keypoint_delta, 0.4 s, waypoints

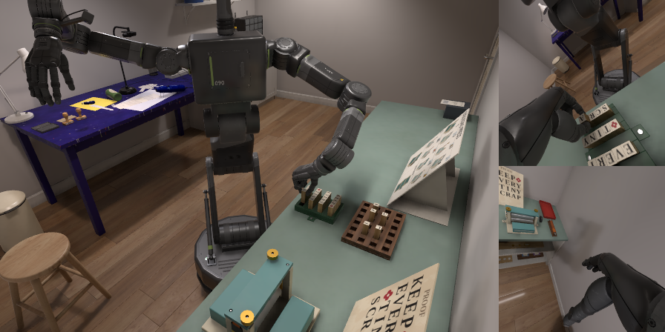R -500 243 797, 0 100 0, 13 0 -99, 96, tips 15 -12 123, 21 106 124, 4 106 125, -13 107 122, -28 104 102. L 173 650 885, 0 100 3, 82 2 -57, 3, tips 16 -34 124, 16 -60 125, 6 -45 63, -10 -43 56, -22 -42 51. Base. Camera 722, -2 52 85, 100 3 0

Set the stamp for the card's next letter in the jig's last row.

R500500500 L499510501498501502506501497t501488496i502512496m500501500r500501500l501501500 B500500500
